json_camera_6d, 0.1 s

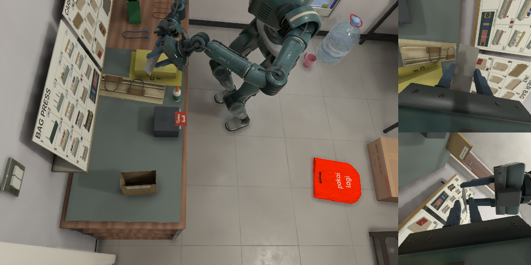R -162 -338 1188, -36 87 -34, 79 9 -61, 19. L -177 -285 1161, -87 21 46, -49 -49 -72, 44. Base. Camera 1259, 12 -39 -91
{"right": {"position": [-0.162, -0.338, 1.188], "rotation": [0.499, 0.487, 0.717, 0.788, 0.089, -0.609], "gripper": 0.019}, "left": {"position": [-0.177, -0.285, 1.161], "rotation": [-0.071, 0.850, -0.523, -0.495, -0.485, -0.721], "gripper": 0.044}, "base": [0.000, 0.000, 0.000]}

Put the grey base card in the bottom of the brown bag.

{"right": {"position": [-0.162, -0.338, 1.187], "rotation": [0.499, 0.487, 0.717, 0.788, 0.089, -0.609], "gripper": 0.016}, "left": {"position": [-0.177, -0.284, 1.161], "rotation": [-0.071, 0.850, -0.522, -0.495, -0.485, -0.721], "gripper": 0.042}, "base": [0.000, 0.000, 0.000]}
